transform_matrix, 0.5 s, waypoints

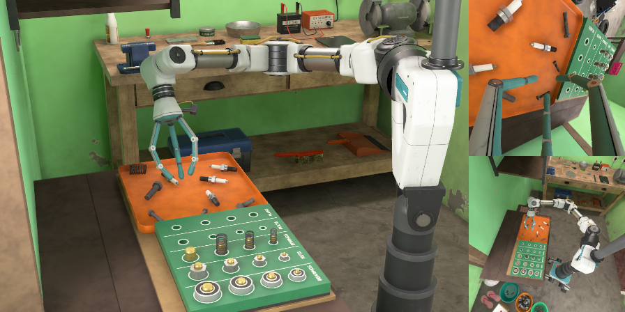R 584 -143 101, -22 52 -82, -3 84 54, 46, tips 0 -29 199, 25 14 200, -25 15 200. Base. Camera 401 1334 825, 3 -91 -41, -100 -3 -1
matrix: -0.974 -0.028 -0.225 0.584 -0.145 0.840 0.523 -0.143 0.174 0.541 -0.823 0.101; gripper: 0.046; thumb: 0.000 -0.029 0.199; index: 0.025 0.014 0.200; middle: -0.025 0.015 0.200
base: 0.000 0.000 0.000

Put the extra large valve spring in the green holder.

matrix: -0.883 -0.467 0.037 0.687 -0.462 0.882 0.093 -0.291 -0.076 0.065 -0.995 0.078; gripper: 0.045; index: 0.025 0.015 0.200
